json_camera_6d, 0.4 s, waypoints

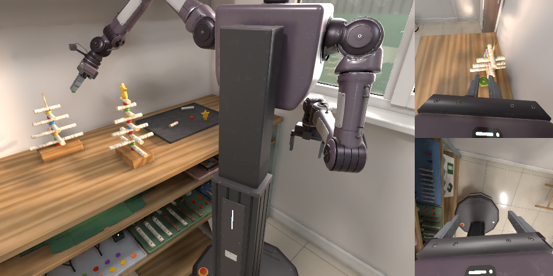R 426 57 1130, 1 89 46, 85 24 -48, 110. L -563 -210 1097, -57 82 4, -51 -39 76, 19. Base. Camera 611, -1 -88 -47
{"right": {"position": [0.426, 0.057, 1.130], "rotation": [0.532, -0.398, 0.747, 0.847, 0.238, -0.476], "gripper": 0.110}, "left": {"position": [-0.563, -0.210, 1.097], "rotation": [-0.644, -0.412, -0.645, -0.515, -0.390, 0.764], "gripper": 0.019}, "base": [0.000, 0.000, 0.000]}

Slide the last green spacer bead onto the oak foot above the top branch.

{"right": {"position": [0.426, 0.057, 1.129], "rotation": [0.532, -0.400, 0.746, 0.847, 0.237, -0.477], "gripper": 0.110}, "left": {"position": [-0.653, -0.213, 1.057], "rotation": [-0.724, -0.487, -0.489, -0.278, -0.443, 0.852], "gripper": 0.000}, "base": [0.000, 0.000, 0.000]}
